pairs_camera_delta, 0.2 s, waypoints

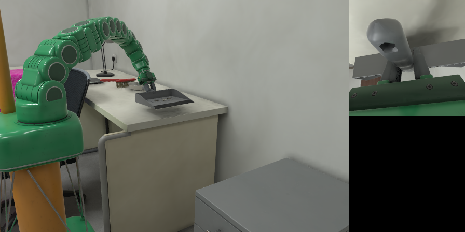R -127 -130 1639, 36 90 -25, 81 -17 56, 26. Camera 1188, 1 -96 -30

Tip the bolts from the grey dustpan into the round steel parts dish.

position x=+1 y=-23 z=-8 rotation rx=-2.3 ry=+0.3 rz=-1.1 grip=-26
